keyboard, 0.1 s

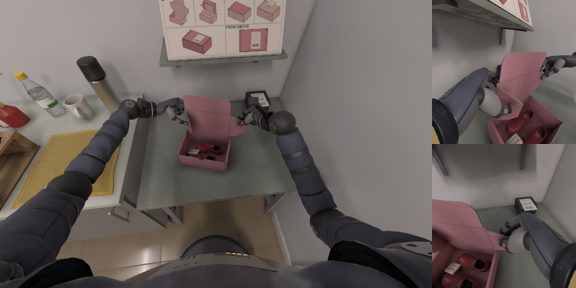R 98 488 464, -58 79 19, 31 -1 95, 0, tips 15 40 124, 24 52 125, 7 53 125, -10 43 56, -22 41 51. L -113 486 494, 76 62 -19, -44 27 -86, 39, tips 15 -18 124, 24 -78 125, 6 -66 124, -10 -40 63, -21 -39 57. Base. Head -3 54. Camera 672, 0 81 59, 100 0 0

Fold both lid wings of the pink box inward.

L> d1 f1 w1 k1 q1 x9 thumb 0 -3 -1 middle 0 1 -1 ring 0 -1 -1
